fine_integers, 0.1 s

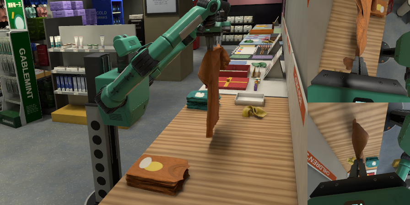R 582 -124 520, 0 38 -92, -100 0 0, 4. L 584 138 504, -1 -38 -92, -100 0 1, 3. Base. Camera 846 -1618 727, -34 89 -30, 94 34 -5
58190,-12434,52019,-20050,20038,3956,450,58366,13761,50431,20072,-19985,3925,277,0,0,0

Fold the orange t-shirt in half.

58251,-13840,52038,-20045,20043,3951,660,58425,12356,50449,20058,-19984,3950,520,-86,1237,10
